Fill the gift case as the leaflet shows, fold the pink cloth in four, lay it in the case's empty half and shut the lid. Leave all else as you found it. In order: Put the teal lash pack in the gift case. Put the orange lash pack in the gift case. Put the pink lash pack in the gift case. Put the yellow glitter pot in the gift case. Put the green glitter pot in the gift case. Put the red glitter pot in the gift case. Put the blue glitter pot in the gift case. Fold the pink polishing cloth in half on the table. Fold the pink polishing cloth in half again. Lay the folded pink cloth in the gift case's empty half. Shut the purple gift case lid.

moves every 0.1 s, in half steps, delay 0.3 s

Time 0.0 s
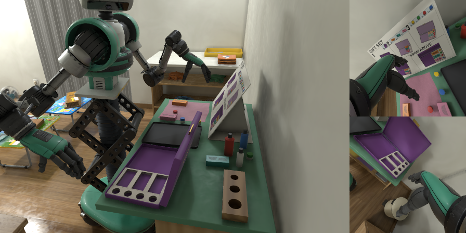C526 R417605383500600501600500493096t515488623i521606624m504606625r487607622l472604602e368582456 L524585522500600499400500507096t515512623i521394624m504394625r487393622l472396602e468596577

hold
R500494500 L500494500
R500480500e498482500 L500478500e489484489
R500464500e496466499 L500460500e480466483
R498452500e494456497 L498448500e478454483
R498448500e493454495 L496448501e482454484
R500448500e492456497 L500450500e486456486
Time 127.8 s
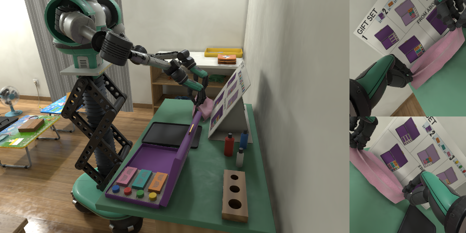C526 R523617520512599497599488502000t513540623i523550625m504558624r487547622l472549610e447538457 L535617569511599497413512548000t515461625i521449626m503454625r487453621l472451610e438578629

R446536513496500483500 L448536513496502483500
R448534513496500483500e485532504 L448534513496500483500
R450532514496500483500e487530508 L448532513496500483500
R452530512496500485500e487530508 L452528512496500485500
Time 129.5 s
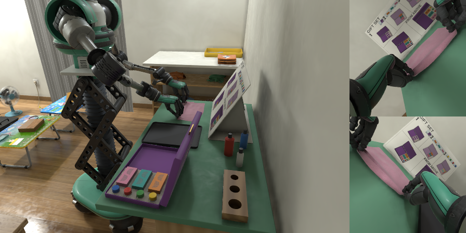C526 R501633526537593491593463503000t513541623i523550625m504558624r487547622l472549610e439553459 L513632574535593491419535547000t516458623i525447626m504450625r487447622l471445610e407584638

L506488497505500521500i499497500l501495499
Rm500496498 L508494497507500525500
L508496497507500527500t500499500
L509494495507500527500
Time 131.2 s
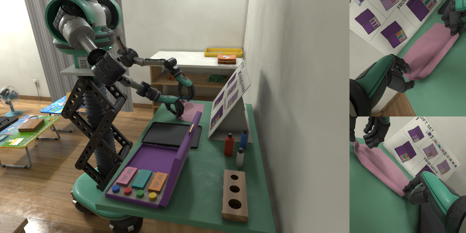C526 R501633526537593491593464503000t511544622i523548625m504559624r487547622l472549610e439553459 L514629573500600500413500549030t515476624i521430625m504430625r488431622l472428609e425582636

L502480496
L513484492
L522490489
L526498489
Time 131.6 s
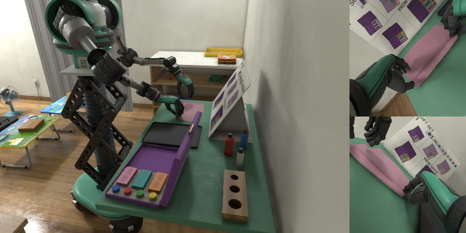C526 R501633526537593491593463503000t511544622i523548625m504559624r487547622l472549610e439553459 L514626573500600500413500548034t515477624i521429625m504428625r488429622l472426609e425581637

L525502491
L517506494
L510508497
hold
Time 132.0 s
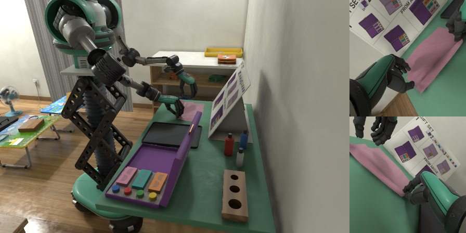C526 R501633526537593491593464503000t510544622i523548625m504559624r487547622l472549610e439553459 L519625570500600500413500549034t515477624i521429625m504428625r488429622l472426609e430581633

L502502500
hold
hold
L488500500
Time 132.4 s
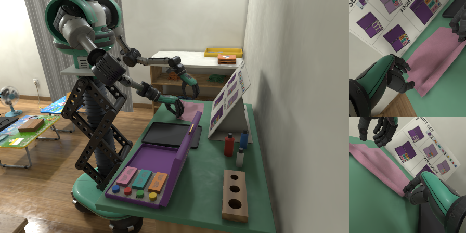C526 R501633526537593491593463503000t510544622i523548625m504559624r487547622l472549610e439553459 L520626570500600500413500549034t515477624i521429625m504428625r488429622l472426609e431581632

L475504503
L469510504
L469512504
L473516505502500502500
L482516502
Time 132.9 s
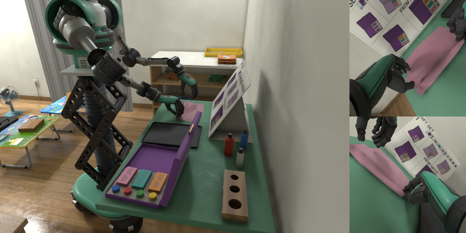C526 R501633526537593491593464503000t510544622i523548625m504559624r487547622l472549610e439553459 L517627570500600500413500549034t515477624i521429625m504428625r488429622l472426609e427581634

L490512501500500500500
L498506500
hold
hold
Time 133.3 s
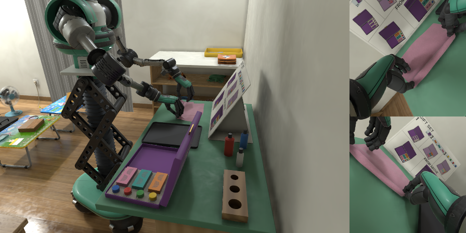C526 R501633526537593491593464503000t510544622i523548625m504559624r487547622l472549610e439553459 L512630571499600500413499548034t515477624i521429625m504428625r488429622l472426609e424582635

hold
L500506500
L500520500
L498524500
L498514500
